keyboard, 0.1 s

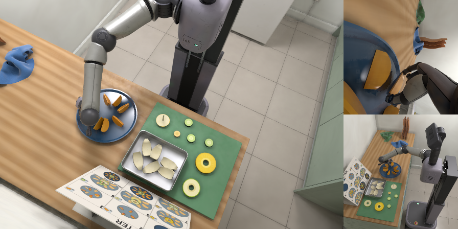R -274 985 494, 26 81 53, -90 0 44, 38, tips 12 4 104, 12 72 105, 5 38 54, -8 35 49. Base. Camera 1016, 9 90 42, 100 -10 0

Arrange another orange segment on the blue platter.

> a1 f2 s2 x15
